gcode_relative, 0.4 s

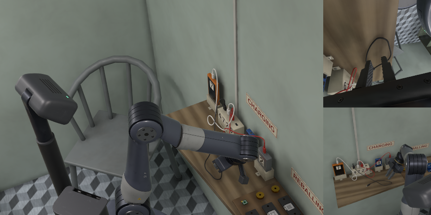R 319 -206 60, 26 52 -81, -89 46 1, 21. Base. Camera -796 -705 1475, 62 39 -68, 44 -89 -11

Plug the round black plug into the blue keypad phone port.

G91 G1 X1.8 Y2.7 Z5.6 A0.0 B-0.4 C-3.2 S21.0
